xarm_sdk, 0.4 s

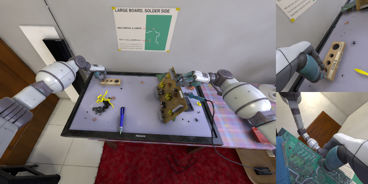R 697 -261 806, 8 81 -59, -6 59 80, 0, tips 22 52 152, 31 69 154, 7 70 154. L 905 303 647, 1 -1 -100, -73 68 -1, 2, tips 21 -40 153, 24 -71 155, 9 -55 79. Base. Head 0 52. Camera 231 0 1315, 62 0 -78, 0 -100 0
right.set_servo_cartesian([696.9, -260.9, 805.5, 126.0, 5.7, 178.4])
right.set_gripper_position(0)
right.move_thumb(22.4, 51.8, 152.1)
right.move_index(31.1, 68.9, 153.6)
right.move_middle(7.3, 69.8, 153.7)
left.set_servo_cartesian([904.8, 302.7, 646.8, -179.2, -0.2, -133.0])
left.set_gripper_position(16)
left.move_thumb(21.3, -40.5, 153.2)
left.move_index(24.4, -70.7, 155.0)
left.move_middle(8.7, -55.4, 79.2)
base.move(0.0, 0.0, 0.0)
head.move(-0.1, 51.7)

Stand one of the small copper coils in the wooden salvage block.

right.set_servo_cartesian([696.9, -260.7, 806.5, 125.7, 5.8, 178.3])
right.move_thumb(24.3, 74.1, 142.9)
right.move_index(29.4, 52.5, 146.9)
right.move_middle(7.2, 57.6, 146.8)
left.set_servo_cartesian([904.4, 302.9, 643.7, -179.3, -0.3, -133.1])
left.set_gripper_position(46)
left.move_thumb(21.3, -36.9, 153.1)
left.move_index(23.9, -75.2, 154.9)
left.move_middle(8.7, -55.4, 79.1)
base.move(0.0, -0.1, 0.0)
